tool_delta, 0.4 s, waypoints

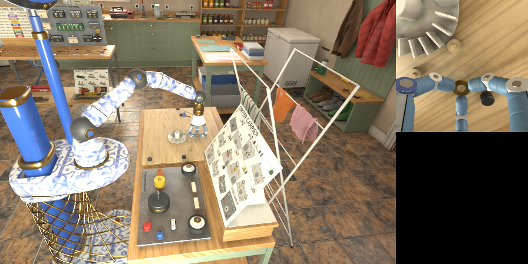R 26 813 1174, 0 100 0, 83 0 56, 21, tips 0 -19 132, 16 9 132, -16 9 132. Base. Camera 837, 2 56 83, 100 -4 0

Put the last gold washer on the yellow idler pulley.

R425381457500500504485t500503499i496497498m504498498 B500500500
